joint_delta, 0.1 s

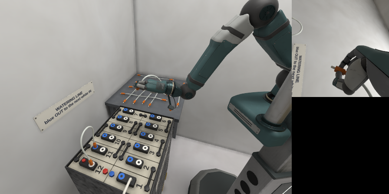R joints -79 39 116 -76 -50, 198 646 1170, 61 76 -23, -51 60 62, 2, tips 17 34 106, 19 56 108, 6 45 62. Torso joints 744. Base. Camera -378 670 1479, 84 -10 -54, -12 -99 -1

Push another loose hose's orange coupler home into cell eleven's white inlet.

R501500500501500498t499509494i503486491m500500500 B494500501
